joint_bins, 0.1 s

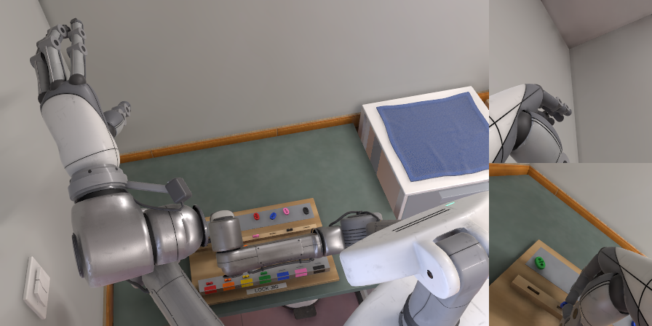R joints 36 12 -54 86 -1 -96 90, 643 -55 40, 0 0 -100, 85 -53 0, 0, tips 18 43 122, 19 58 123, 7 47 76, -11 44 67. L joints 83 10 15 137 17 -102 37, 504 148 852, 76 -62 -17, -35 -19 -92, 104, tips 9 10 133, 25 -112 135, 6 -113 135, -11 -113 131. Torso joints 810. Base. Camera -7 313 1235, 52 -39 -76, -66 -75 -8

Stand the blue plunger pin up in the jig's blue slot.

125 130 128 136 126 123 127 0 128 128 128 128 128 128 128 128 128 128 128 128 128 128 128 128 128 128 128 255 128 128 128 128 128 128 128 128 128 128 128 128 128 128 128 128
